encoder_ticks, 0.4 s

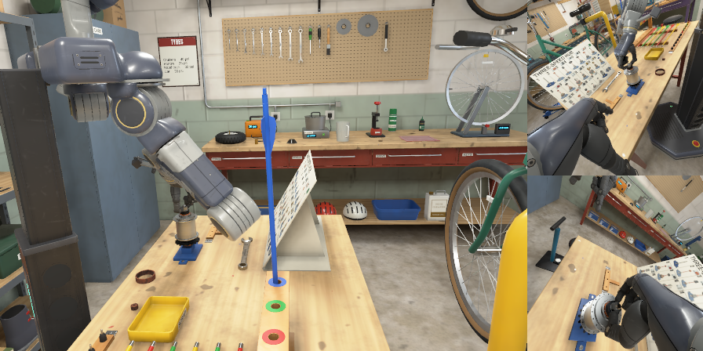R joints 47 38 -126 135 -2 -91 61, 254 -15 1002, 0 -1 -100, 87 49 -1, 8, tips 17 31 106, 18 64 107, 7 44 74, -10 40 66, -21 39 59. L joints 81 99 -115 99 140 -64 -77, 327 290 1057, -25 -6 -97, -24 97 0, 71, tips 15 12 123, 15 -104 124, 6 -44 74, -10 -40 66, -21 -39 60. Torso joints 712. Base. Camera -221 -1005 1393, 60 76 -26, 78 -63 -3
2580,2479,618,3583,2027,1012,2740,8,17,31,106,18,64,107,7,44,74,-10,40,66,-21,39,59,2969,3177,735,3178,3642,1324,1178,71,15,12,123,15,-104,124,6,-44,74,-10,-40,66,-21,-39,60,712,0,0,2048

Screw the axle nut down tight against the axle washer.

2545,2390,626,3564,1931,896,2809,0,18,40,102,20,54,103,7,44,69,-10,40,60,-20,41,55,2970,3177,735,3179,3642,1324,1177,71,15,12,123,15,-106,124,6,-44,74,-10,-40,66,-21,-39,60,712,0,0,2048
